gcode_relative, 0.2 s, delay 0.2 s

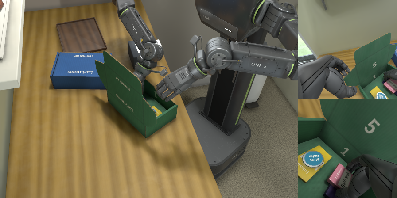R 533 -43 36, 1 0 -100, 100 -1 1, 45, tips 13 8 105, 18 65 105, 4 66 105, -10 66 102, -23 62 92. L 559 153 265, -7 -42 -91, -99 14 0, 36, tips 12 -15 104, 18 -64 105, 4 -64 105, -10 -64 102, -23 -66 92. Base. Camera 1058 618 958, -45 -50 -74, -75 66 1

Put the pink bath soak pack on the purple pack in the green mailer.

T1 G91 G1 X0.0 Y0.0 Z0.0 A0.0 B0.0 C0.0 S30.3
T2 G91 G1 X0.0 Y0.0 Z0.0 A0.0 B0.0 C0.0 S36.0
